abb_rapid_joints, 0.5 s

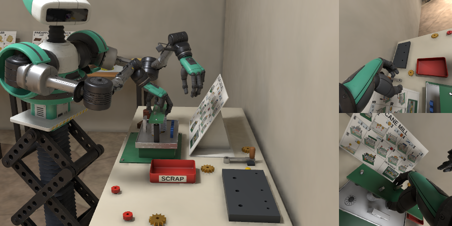R joints 84 1 -87 101 42 -89 82, 395 179 173, 0 0 -100, 96 29 0, 52, tips 16 13 124, 23 80 125, 6 80 125, -10 43 56, -22 42 51. L joints 69 35 -40 99 62 -88 11, 555 115 291, 0 0 -100, -82 57 0, 33, tips 15 -23 125, 23 -71 125, 6 -71 125, -10 -40 66, -21 -39 60. Torso joints 264. Base. Camera 961 -1244 692, -32 89 -33, 94 34 0
T_ROB_R: MoveAbsJ [84.5,0.5,-87.3,101.0,42.4,-89.2,81.5], vmax, fine, tool0;
T_ROB_R: g_MoveTo 52.0;
T_ROB_R: Set_thumb [15.6,13.0,124.4];
T_ROB_R: Set_index [23.5,80.1,125.2];
T_ROB_R: Set_middle [6.5,80.1,125.2];
T_ROB_R: Set_ring [-9.8,43.0,55.6];
T_ROB_R: Set_little [-21.7,41.5,51.2];
T_ROB_L: MoveAbsJ [68.7,35.2,-40.0,99.5,61.9,-88.1,11.0], vmax, fine, tool0;
T_ROB_L: g_MoveTo 32.7;
T_ROB_L: Set_thumb [15.3,-22.9,124.5];
T_ROB_L: Set_index [23.3,-70.5,125.0];
T_ROB_L: Set_middle [6.5,-70.5,125.4];
T_ROB_L: Set_ring [-9.8,-40.4,66.0];
T_ROB_L: Set_little [-21.2,-39.0,59.6];
Set_torso [263.8];
Set_base [0.0,0.0,0.0];

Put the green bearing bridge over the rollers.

T_ROB_R: MoveAbsJ [84.2,2.4,-85.3,103.1,43.0,-88.3,81.8], vmax, fine, tool0;
T_ROB_R: g_MoveTo 37.6;
T_ROB_R: Set_thumb [18.3,43.3,117.6];
T_ROB_R: Set_index [22.6,64.5,122.5];
T_ROB_R: Set_middle [5.5,65.6,121.2];
T_ROB_R: Set_ring [-10.0,42.4,55.9];
T_ROB_R: Set_little [-21.1,40.7,52.1];
T_ROB_L: MoveAbsJ [68.7,35.2,-40.0,99.5,61.9,-88.2,11.0], vmax, fine, tool0;
T_ROB_L: g_MoveTo 33.0;
T_ROB_L: Set_thumb [15.4,-22.9,124.5];
T_ROB_L: Set_ring [-9.8,-40.8,65.9];
T_ROB_L: Set_little [-21.4,-39.5,59.2];
